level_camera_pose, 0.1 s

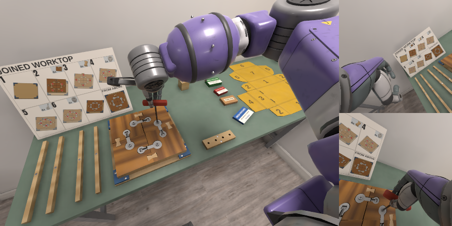R -66 332 346, -4 100 1, 0 -1 100, 13, tips 14 30 125, 20 58 126, 4 59 125, -13 59 122. L -495 97 77, 0 100 0, 38 0 -93, 12, tips 18 -28 106, 18 -66 108, 6 -43 74, -10 -40 65. Base. Head -22 49. Camera 505, 0 76 65, 100 0 0
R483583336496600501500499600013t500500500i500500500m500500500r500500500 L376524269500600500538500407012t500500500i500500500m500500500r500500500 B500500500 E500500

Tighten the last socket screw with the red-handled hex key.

R483583336496600500475499597000t502517495i500486495m500498499r500498499 Lt500500501i500501500m500500499r500500499 E501500
